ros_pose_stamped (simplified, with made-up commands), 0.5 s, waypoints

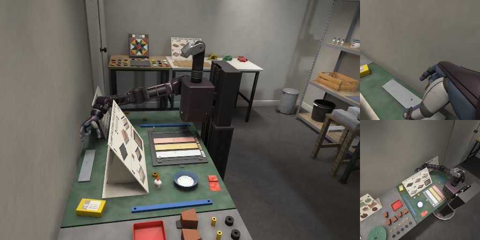R 603 176 120, -19 63 -75, 95 31 2, 43, tips 13 1 104, 13 77 105, 5 37 62, -9 34 56, -18 33 50. Base. Camera 399 1223 765, -19 -87 -46, -98 18 7
pose: {position: {x: 0.6030, y: 0.1764, z: 0.1197}, orientation: {x: -0.547, y: -0.760, z: -0.214, w: 0.279}}
gripper: {position: 0.0434}
thumb: {thumb_x: 0.0130, thumb_y: 0.0012, thumb_z: 0.1043}
index: {index_x: 0.0131, index_y: 0.0773, index_z: 0.1052}
middle: {middle_x: 0.0053, middle_y: 0.0370, middle_z: 0.0622}
ring: {ring_x: -0.0086, ring_y: 0.0337, ring_z: 0.0556}
little: {little_x: -0.0175, little_y: 0.0325, little_z: 0.0503}
base: {forward: 0.0000, left: 0.0000, turn_left: 0.000}

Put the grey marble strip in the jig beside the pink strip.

pose: {position: {x: 0.6199, y: 0.1697, z: 0.0110}, orientation: {x: -0.639, y: -0.708, z: -0.213, w: 0.213}}
gripper: {position: 0.0430}
thumb: {thumb_x: 0.0129, thumb_y: 0.0011, thumb_z: 0.1043}
index: {index_x: 0.0130, index_y: 0.0772, index_z: 0.1058}
middle: {middle_x: 0.0053, middle_y: 0.0370, middle_z: 0.0621}
ring: {ring_x: -0.0087, ring_y: 0.0338, ring_z: 0.0556}
little: {little_x: -0.0180, little_y: 0.0325, little_z: 0.0503}
base: {forward: 0.0001, left: -0.0001, turn_left: 0.000}
